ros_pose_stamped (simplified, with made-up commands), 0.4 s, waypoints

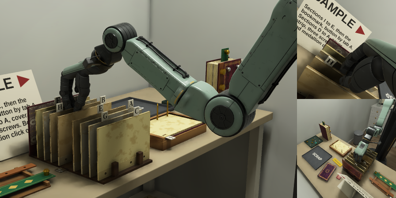R 514 498 151, 11 10 -99, 75 64 14, 0, tips 20 47 148, 31 66 149, 8 66 149, -14 48 77. Base. Camera -849 543 535, 95 -18 -26, -18 -98 1
pose: {position: {x: 0.5140, y: 0.4978, z: 0.1511}, orientation: {x: 0.417, y: 0.906, z: 0.066, w: 0.029}}
gripper: {position: 0.0000}
thumb: {thumb_x: 0.0197, thumb_y: 0.0472, thumb_z: 0.1483}
index: {index_x: 0.0309, index_y: 0.0660, index_z: 0.1494}
middle: {middle_x: 0.0082, middle_y: 0.0659, middle_z: 0.1494}
ring: {ring_x: -0.0136, ring_y: 0.0485, ring_z: 0.0771}
base: {forward: 0.0000, left: 0.0000, turn_left: 0.000}

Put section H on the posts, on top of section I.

pose: {position: {x: 0.5148, y: 0.4983, z: 0.1609}, orientation: {x: 0.417, y: 0.906, z: 0.062, w: 0.028}}
thumb: {thumb_x: 0.0218, thumb_y: 0.0706, thumb_z: 0.1390}
index: {index_x: 0.0288, index_y: 0.0558, index_z: 0.1451}
middle: {middle_x: 0.0072, middle_y: 0.0539, middle_z: 0.1434}
ring: {ring_x: -0.0136, ring_y: 0.0485, ring_z: 0.0731}
